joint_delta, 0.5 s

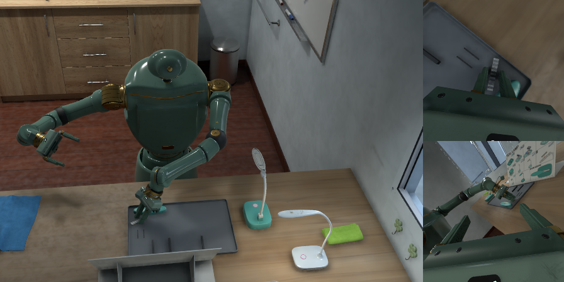R joints -17 50 57 108 -64 94 -72, 405 -424 193, 52 85 -7, 77 -50 -40, 110. L joints 103 -6 -95 56 -107 61 -19, 648 -152 23, 22 -46 -86, -90 -44 0, 25. Torso joints 147. Base. Camera 1945 -119 1494, -76 14 -63, 15 99 5

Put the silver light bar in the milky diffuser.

L499499501497504501490475 B500500500
